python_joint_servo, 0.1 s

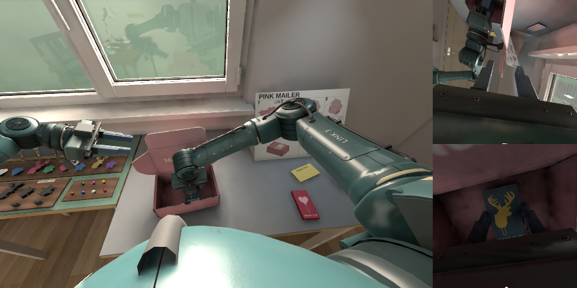R joints 80 13 -111 98 63 -70 96, 418 -7 27, 21 -1 -98, -4 -100 0, 57. L joints 66 58 -71 91 140 -62 100, 483 153 240, -1 -91 -41, 100 -3 4, 40. Torso joints 408. Base. Head -15 45. Camera 108 -21 559, 68 -18 -71, -26 -97 0
right.servo_j([1.394, 0.235, -1.931, 1.708, 1.107, -1.218, 1.669])
right.gripper.move(0.057)
left.servo_j([1.151, 1.006, -1.232, 1.584, 2.449, -1.084, 1.747])
left.gripper.move(0.040)
torso.move(0.408)
base.move(0.000, 0.000, 0.000)
head.move(-0.261, 0.783)

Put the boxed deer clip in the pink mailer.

right.servo_j([1.377, 0.230, -1.938, 1.693, 1.092, -1.208, 1.670])
right.gripper.move(0.074)
